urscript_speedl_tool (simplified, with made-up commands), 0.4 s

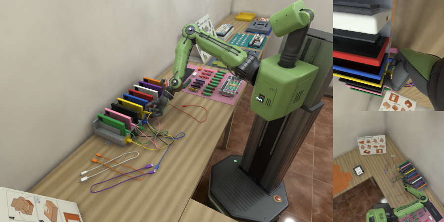R -129 701 855, -84 1 -54, 5 100 -7, 2, tips 18 33 107, 18 56 108, 7 45 62, -10 43 55. Base. Camera 789, -2 63 78, 100 2 0

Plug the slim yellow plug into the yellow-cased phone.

speedl(in_tool([-0.003, -0.002, 0.001, -0.01, -0.03, 0.00]), a=5)
rq_move(254)
set_thumb([0.000, 0.000, 0.000])
set_index([0.000, 0.000, 0.000])
set_middle([0.000, 0.000, 0.000])
set_ring([0.000, 0.000, 0.000])
set_base([0.000, 0.000, 0.000])
